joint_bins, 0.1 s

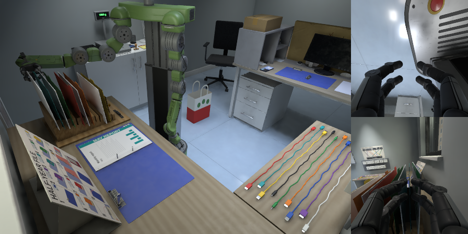R joints 34 45 34 17 139 -130 58, 664 -299 1131, 35 94 0, 93 -35 -7, 6, tips 18 -11 147, 18 11 146, -18 11 146, -18 -11 146. L joints 2 -24 10 45 156 58 -115, 42 225 405, -33 11 -94, -26 -97 -2, 29, tips 18 23 146, 18 -22 147, -18 -22 147, -18 22 147. Torso joints 661. Base. Camera 1228 860 1576, -73 -41 -55, -49 87 1

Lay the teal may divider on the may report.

128 128 128 128 128 129 128 0 128 130 128 128 126 128 128 126 128 128 130 128 128 128 128 128 128 128 128 59 128 128 128 128 128 128 128 128 128 128 128 128 128 128 128 128
